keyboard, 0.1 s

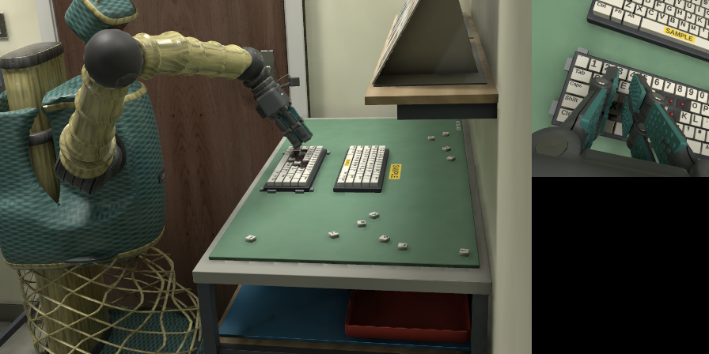R 52 524 1808, 54 84 -11, -21 1 -98, 15. Base. Camera 600, -2 33 94, 100 7 0

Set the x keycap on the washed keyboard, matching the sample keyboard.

> a1 f4 x6
